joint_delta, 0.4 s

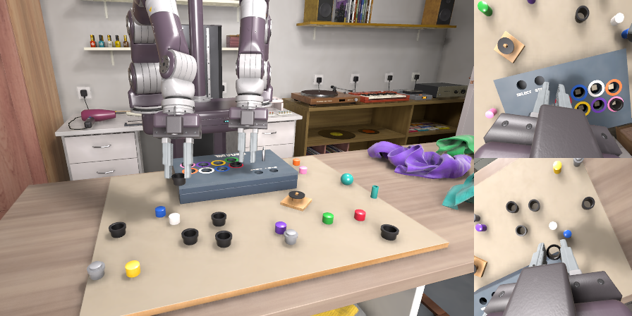R joints -9 18 30 92 -23 23 46, 531 -146 103, 35 -10 -93, -28 -96 0, 30. L joints -22 17 23 106 1 17 -2, 455 33 92, 27 -11 -96, -39 -92 0, 17. Torso joints 683. Base. Camera 1133 -192 353, -90 26 -34, 28 96 0

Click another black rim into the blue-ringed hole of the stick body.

R427419554561429493639490 L600585483395519492452525 B500500500
